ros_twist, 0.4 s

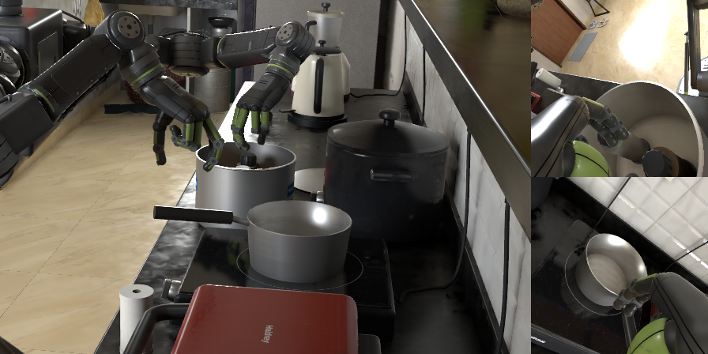R 396 -325 227, 0 0 -100, 98 -19 0, 63, tips 15 8 124, 23 86 126, 6 86 125, -10 40 66, -21 39 59. L 501 45 162, 1 0 -100, 66 75 1, 37, tips 15 -22 124, 23 -74 125, 6 -74 125, -10 -40 66, -21 -39 59. Base. Camera 514 -1697 635, 1 95 -30, 100 0 4

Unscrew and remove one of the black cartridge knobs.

right_twist: {linear: {x: 0.001, y: -0.001, z: 0.000}, angular: {x: 0.00, y: 0.00, z: 0.00}}
right_gripper: {position: 0.064}
right_thumb: {thumb_x: 0.000, thumb_y: 0.000, thumb_z: 0.000}
right_index: {index_x: 0.000, index_y: 0.000, index_z: 0.000}
right_middle: {middle_x: 0.000, middle_y: 0.000, middle_z: 0.000}
right_ring: {ring_x: 0.000, ring_y: 0.000, ring_z: 0.000}
right_little: {little_x: 0.000, little_y: 0.000, little_z: 0.000}
left_twist: {linear: {x: -0.012, y: 0.031, z: -0.091}, angular: {x: -0.01, y: 0.00, z: -0.12}}
left_gripper: {position: 0.041}
left_thumb: {thumb_x: -0.003, thumb_y: 0.027, thumb_z: 0.004}
left_index: {index_x: 0.002, index_y: -0.013, index_z: 0.002}
left_middle: {middle_x: 0.000, middle_y: -0.009, middle_z: 0.004}
left_ring: {ring_x: 0.000, ring_y: 0.000, ring_z: 0.005}
left_little: {little_x: 0.000, little_y: 0.001, little_z: 0.005}
cmd_vel: {linear: {x: 0.000, y: 0.000}, angular: {z: 0.000}}
